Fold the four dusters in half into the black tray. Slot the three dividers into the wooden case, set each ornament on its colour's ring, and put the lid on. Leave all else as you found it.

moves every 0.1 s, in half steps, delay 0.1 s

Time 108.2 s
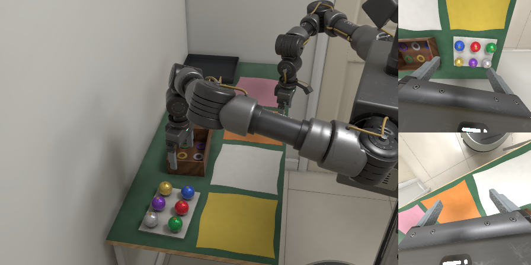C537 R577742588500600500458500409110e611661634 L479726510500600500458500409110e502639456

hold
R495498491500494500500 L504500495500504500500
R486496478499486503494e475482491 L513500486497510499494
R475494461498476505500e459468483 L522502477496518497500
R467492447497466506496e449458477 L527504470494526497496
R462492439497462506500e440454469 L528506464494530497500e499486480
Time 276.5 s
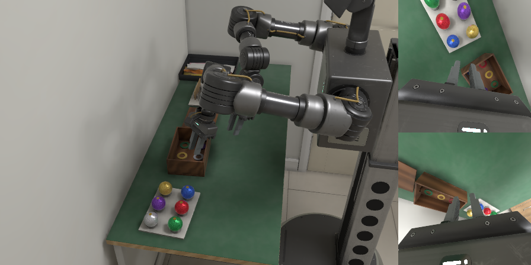C537 R523740559471595487558507419025e536661625 L487740533471595487442493581023e509651487

R522500495 L522500495 B510500500
R520500494 L518500495 B509500500
R518500495 L517500493 B508500500
R516500496 L516500496 B507500499
R512500498 L514500497 B505500499
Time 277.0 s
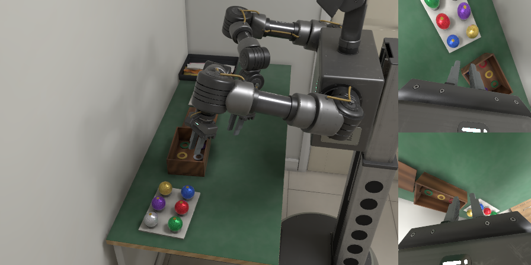C537 R523740559471595487558507419025e530660624 L487740533471595487442493581023e504650488

R511498499 L511500499 B504500499
R509498500 L508498498 B504500500
R506500499
L502500499
R502500499
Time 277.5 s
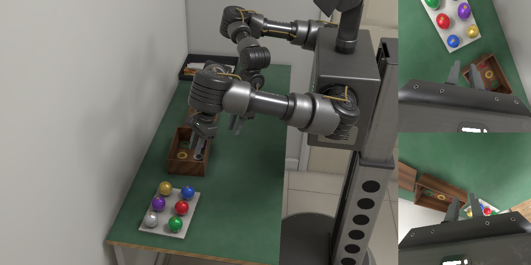C537 R524740559471595487558507419025e528660623 L488740533471595487442493581023e502650488

hold
L501500502
L501500502
hold
hold
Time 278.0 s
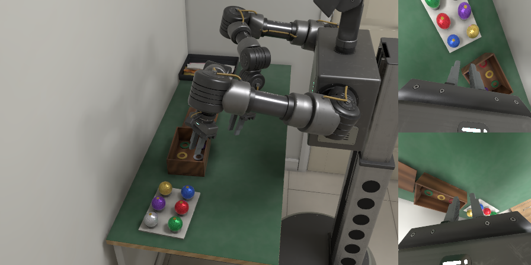C537 R524740559471595487558507419025e528660623 L488740533471595487442493581023e502650488

R500500504 L501500497500500500504
R500500525502496499500e506478524 L497500490501500497500
R501502552503490496500e514456547 L494500480503500496506e506488477
R500502580504486495500e522440574 L491500471502500495500e511478465
R503502598506484494500e526460595 L490500465503500494504e513472461
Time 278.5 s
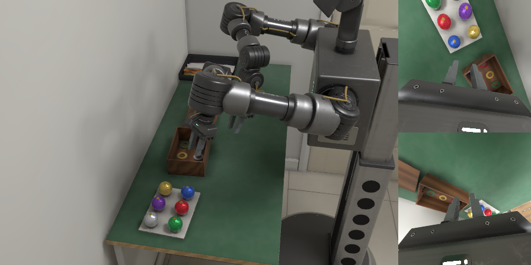C537 R524740563472595488560507421025e530656627 L487740531472595487442494581029e502650486

R502500608506482494500e528486610 L488500461502500492500e515474456
R502502608505482493500e530502615 L487498459504500491503e515476456
R500502609505480493500 L484500458504502491500e513486452
R500504609505480493500 L486500457503502494504
R502502608508482493500 L489500458503500494500
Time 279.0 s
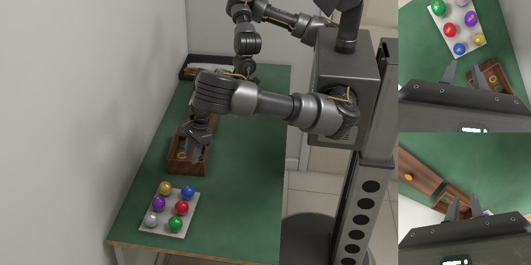C537 R524740589479597488572507431025e537651654 L484740522478597490442495581036e505644475

R502502608508482493500 L489498458503500494503
R500502609508482493500 L487500459504500491500
R500502609506482494500 L487500459502500492504
R500502609506482494500e563504575 L487500459502500492500
R500502609506482494500e563500566 L487500459503500494503
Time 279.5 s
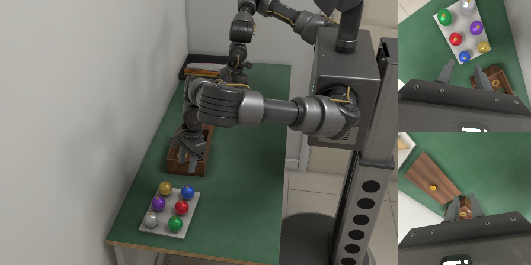C537 R524741616486599490583506444025e550654678 L481740511485599493442497581047e508646464

R500502609508482493500 L487500459505500493500
R502502608508480493500 L486498457502500492504
R501502606506480494500 L486500457502500492500
R500502609506482494500e553486535 L487500459502502492503
R501502611506482494500e549480528 L487500459505502493500
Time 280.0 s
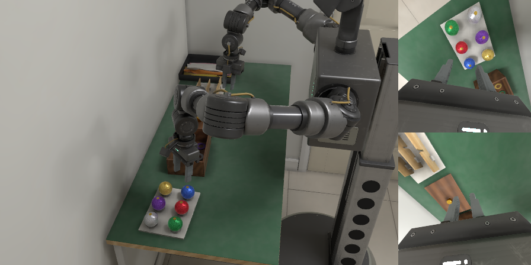C537 R524742642493600494591504458025e565656693 L478740501491600496442498581054e511648455

R500500609508482493500 L487498459503500494503
R501502606508482493500 L486500457503500494500
R500502605506482494500 L488500461502500492500
R499502587505484497500 L490500469503500494500
R499500562505488497500 L493500479502500495500
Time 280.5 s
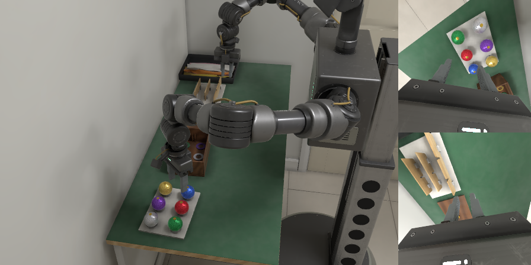C537 R524742669499600498596501473025e576654699 L474740491498600499442499582060e514649448

R501500531 L497500486
L499500494500500500503
hold
R500500500
hold
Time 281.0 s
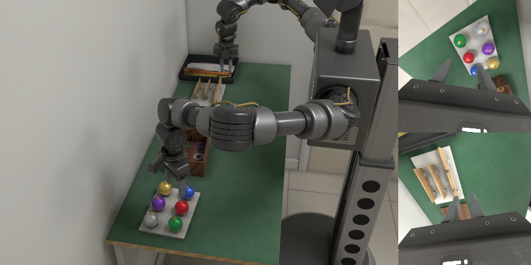C537 R524742678500600500598500478025e578655700 L473740488500600500442500582062e514650447

hold
hold
B501500500
B510500500
B524500500
